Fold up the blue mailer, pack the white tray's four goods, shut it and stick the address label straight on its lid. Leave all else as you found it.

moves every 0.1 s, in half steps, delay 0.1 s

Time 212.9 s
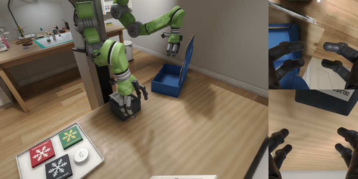C536 R495615366527596496551489585094t519445647i518555647m482555647r482445647e447580435 L562614492500600500549500587033t519524630i518476630m482476630r482524630e500577528

R407500444495514503500
R405500450495514503500
R401498454494512501500
R398498458494512501500
R399498459495512503500
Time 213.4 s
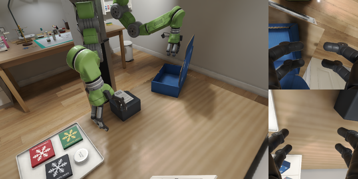C536 R470615351527596489561492579094t519445647i518555647m482555647r482445647e443579430 L562614491500600500549500587033t519524630i518476630m482476630r482524630e500577528

R399500459495512503500
R398502462494512501500
R398504467496512500500
R397508478496512502500
R394512486495512503500
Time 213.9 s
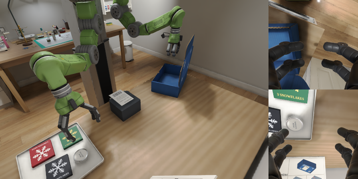C536 R443616340525595483569495573094t519445647i518555647m482555647r482445647e437578425 L562614491500600500549500587033t519524630i518476630m482476630r482524630e500577528

R392516491495512503500
R394518495496512502500
R393516493496512502500
R394518495496512500500
R394518495494510501500
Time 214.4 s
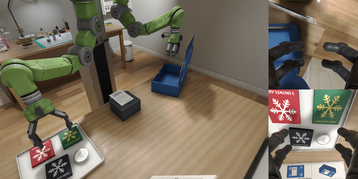C536 R415620337523595477576498565094t519445647i518555647m482555647r482445647e429578421 L562614491500600500549500587033t519524630i518476630m482476630r482524630e500577528

R401518496495510503500
R437510499
R476502500
hold
hold
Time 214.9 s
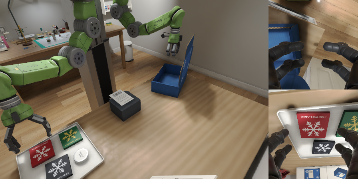C536 R396624335521594473580499560094t519445647i518555647m482555647r482445647e422576418 L562614491501600500549500587033t519524630i518476630m482476630r482524630e500577528

hold
hold
R499496503 L496498502
L497498504
hold
